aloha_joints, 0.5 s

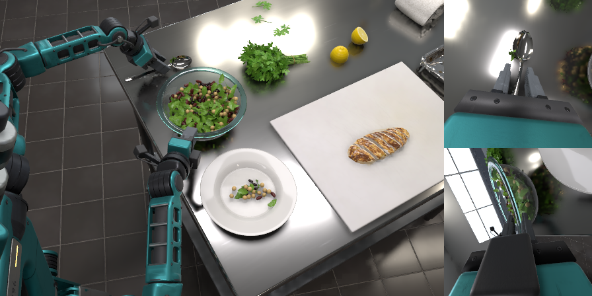R joints 65 -20 -78 67 -143 36 -65, 437 359 99, 36 84 -41, -16 -38 -91, 18. L joints 124 103 -128 76 -88 50 -14, 391 687 24, 56 13 -82, 22 -97 0, 32. Torso joints 196. Camera 397 -225 966, 11 52 -85, 98 -18 2
[2.170, 1.793, -2.226, 1.335, -1.538, 0.878, -0.242, 0.34, 1.136, -0.352, -1.353, 1.164, -2.502, 0.634, -1.133, 0.19, 0.196]

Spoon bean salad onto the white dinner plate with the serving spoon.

[2.142, 1.870, -1.925, 1.510, -1.669, 1.150, -0.132, 0.34, 1.136, -0.303, -1.344, 1.260, -2.514, 0.685, -1.105, 0.64, 0.196]
